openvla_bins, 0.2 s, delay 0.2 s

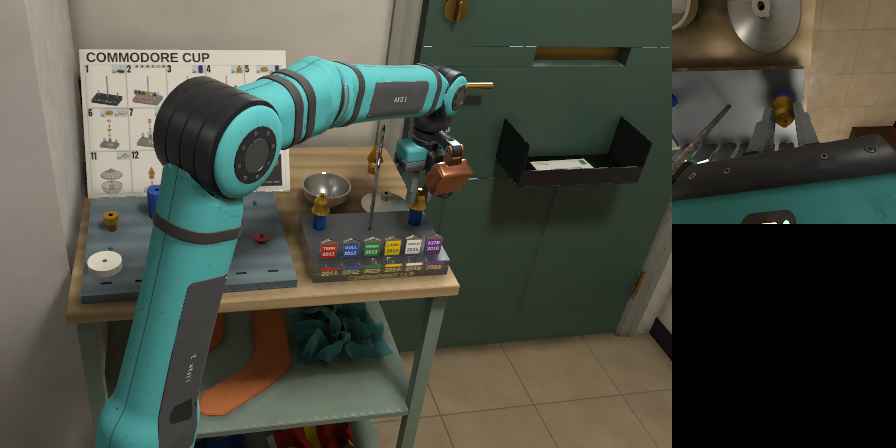R 162 -55 1359, -8 82 57, 91 -16 37, 25. Camera 1590, 8 -82 -57

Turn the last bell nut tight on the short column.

128 128 128 128 129 128 93
